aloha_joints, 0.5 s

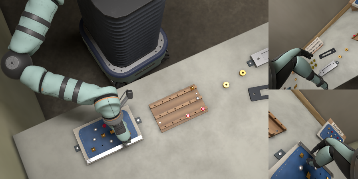R joints 52 72 -49 105 68 -75 81, 560 -327 55, 0 0 -100, 99 -16 0, 10, tips 13 23 104, 13 55 106, 6 37 61. L joints 77 82 -37 118 112 -107 88, 494 264 295, 0 0 -100, -100 0 0, 81, tips 13 10 103, 18 -89 104, 3 -90 105. Torso joints 219. Base. Camera 702 -375 1265, -21 13 -97, 54 84 0
[1.350, 1.429, -0.650, 2.058, 1.952, -1.872, 1.537, 1.00, 0.013, 0.010, 0.103, 0.018, -0.089, 0.104, 0.003, -0.090, 0.105, 0.912, 1.258, -0.854, 1.826, 1.193, -1.313, 1.414, 0.13, 0.013, 0.023, 0.104, 0.013, 0.055, 0.106, 0.006, 0.037, 0.061, 0.219, 0.000, 0.000, 0.000]

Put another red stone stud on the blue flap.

[1.350, 1.430, -0.650, 2.059, 1.953, -1.872, 1.538, 1.00, 0.013, 0.010, 0.103, 0.018, -0.089, 0.104, 0.003, -0.090, 0.105, 1.096, 0.961, -0.929, 1.739, 1.184, -1.582, 1.622, 0.13, 0.013, 0.024, 0.104, 0.013, 0.055, 0.105, 0.006, 0.036, 0.062, 0.219, 0.000, 0.000, 0.000]
